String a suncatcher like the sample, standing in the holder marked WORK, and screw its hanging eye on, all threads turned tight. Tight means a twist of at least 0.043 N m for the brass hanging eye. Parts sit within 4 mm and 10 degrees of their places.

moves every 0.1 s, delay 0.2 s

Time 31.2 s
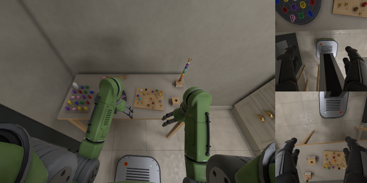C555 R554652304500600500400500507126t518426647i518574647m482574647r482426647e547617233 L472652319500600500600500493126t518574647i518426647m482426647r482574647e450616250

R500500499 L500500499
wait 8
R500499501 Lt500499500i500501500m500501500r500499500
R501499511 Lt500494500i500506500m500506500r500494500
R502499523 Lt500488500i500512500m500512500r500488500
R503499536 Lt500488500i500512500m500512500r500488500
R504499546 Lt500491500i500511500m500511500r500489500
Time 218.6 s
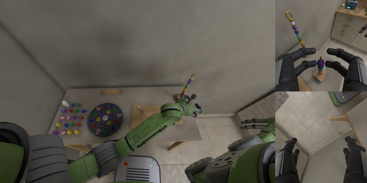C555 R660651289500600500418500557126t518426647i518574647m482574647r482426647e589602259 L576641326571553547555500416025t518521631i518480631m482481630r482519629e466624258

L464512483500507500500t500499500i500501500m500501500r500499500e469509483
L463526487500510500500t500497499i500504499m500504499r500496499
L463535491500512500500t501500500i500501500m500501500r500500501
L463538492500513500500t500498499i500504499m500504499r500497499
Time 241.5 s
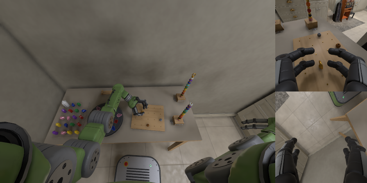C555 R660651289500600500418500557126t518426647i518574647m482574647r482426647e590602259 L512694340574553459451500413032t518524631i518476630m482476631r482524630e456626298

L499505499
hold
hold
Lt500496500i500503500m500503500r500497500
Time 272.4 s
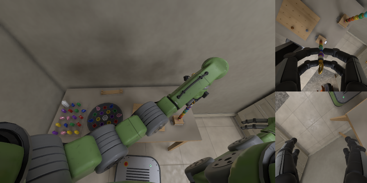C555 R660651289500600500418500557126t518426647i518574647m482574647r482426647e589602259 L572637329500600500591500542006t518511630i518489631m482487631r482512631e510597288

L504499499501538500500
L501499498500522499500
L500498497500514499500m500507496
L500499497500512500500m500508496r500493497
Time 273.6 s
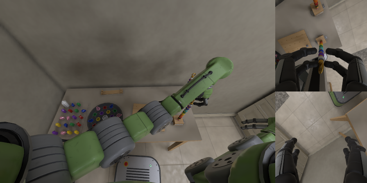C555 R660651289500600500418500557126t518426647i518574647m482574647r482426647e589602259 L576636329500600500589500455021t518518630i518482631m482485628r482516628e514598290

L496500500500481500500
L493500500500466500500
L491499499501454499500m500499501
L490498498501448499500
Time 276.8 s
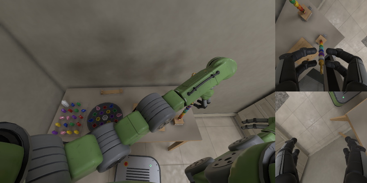C555 R660650289500600500418500557126t518426647i518574647m482574647r482426647e589601259 L577636329500600500574500433021t518519630i518482631m482482630r482519630e511582288

hold
hold
L499500499
Lt500497500i500503500m500503500r500498500
Lt500495500i500505500m500505500r500496500
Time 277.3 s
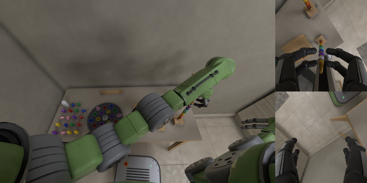C555 R660650289500600500418500557126t518426647i518574647m482574647r482426647e589601259 L577636329500600500579500438021t518519630i518482631m482482630r482519630e511582288

Li500505500
Lt500496500i500505500m500505500r500496500
Lt500497500m500504500r500496500
Lt500497500r500496500
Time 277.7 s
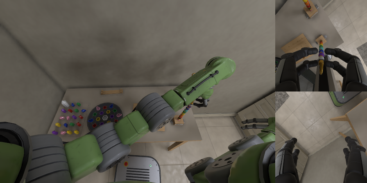C555 R660650289500600500418500557126t518426647i518574647m482574647r482426647e589601259 L577636329500600500579500438013t518515630i518485631m482485631r482516630e511582288

Lt500501499i500503498m500503498r500497498
Lt500499498i500506496m500507496r500493496
L499499498500503500500t500497496i500510494m500511493r500490494
L500499497501516500500t500496497
L502499495501531500500i500505498
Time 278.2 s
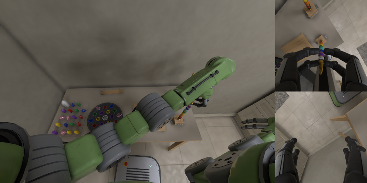C555 R660650289500600500418500557126t518426647i518574647m482574647r482426647e589601259 L577636329500600500578500438005t518512629i518491628m482488630r482513630e511582288

L502499493500544500500t500499500i500501500m500509495r500491495
L502498491500553500500t500503502i500495503m500503499r500497499
L500498490500556500500t500504502i500494503m500501499r500499499
L498498490500557500500t500501503i500493504m500501501r500498501
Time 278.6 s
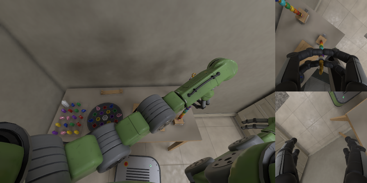C555 R660650289500600500418500557126t518426647i518574647m482574647r482426647e589601259 L578637327500600500537500407000t518510627i518496626m482488630r482513630e512585287

L496499490500558500500r500497501
L495499490500558501500r500496501
L493500491500558501500r500495500
L492500493500557500500m500503499r500495499
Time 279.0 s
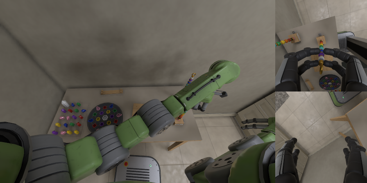C555 R660650289500600500418500557126t518426647i518574647m482574647r482426647e589601259 L578636323500600501453501412006t518511631i518489630m482487631r482514631e512590285

L491500495500557500500m500504499
L490500497500557501500m500505498r500495498
L490500499500557501500e496504500
L490500500500558501500r500495497e495500501
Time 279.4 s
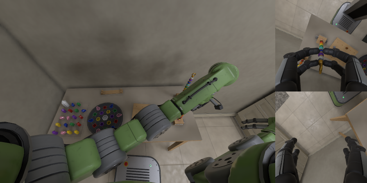C555 R660650289500600500418500557126t518426647i518574647m482574647r482426647e589601259 L575636321501600501402501478006t518511631i518489630m482486632r482513632e510595284

L490499502500558500500m500506497
L491500503500557500500
L492500505500557501500m500507497r500494497
L494499506500558501500r500494497
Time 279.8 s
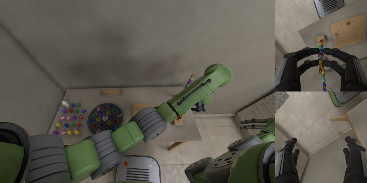C555 R660652289500600500418500557126t518426647i518574647m482574647r482426647e589602259 L571638322501600501420500560006t518511631i518489630m482487632r482512632e507599284

L496499507500558500500m500507497
L498499507500558500500
L499499507501557500500m500507496r500494496
L501499507501557500500m500508496r500493496
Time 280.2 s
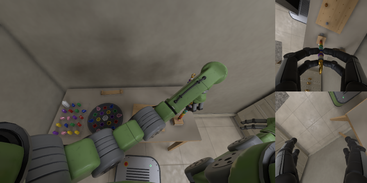C555 R660652289500600500418500557126t518426647i518574647m482574647r482426647e589602259 L570638325500600500495500600006t518511631i518489630m482487631r482512631e508601286

L503499506501557500500
L504499505501558500500
L505499504500558500500m500508496
L506498502500556500500
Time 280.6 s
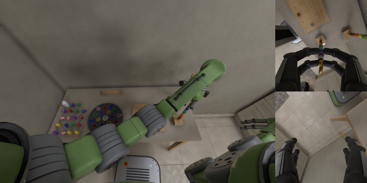C555 R660652289500600500418500557126t518426647i518574647m482574647r482426647e589602259 L571638329500600500572500569006t518511631i518489630m482488631r482512631e510602289

L505498500501549500500m500509496r500492496
L504499499501539500500t500503500i500497500m500506496r500495496
L501499498500522499500t500507500i500493500m500500496r500500496
L499498498500508499500t500507500i500493500m500499497r500502497
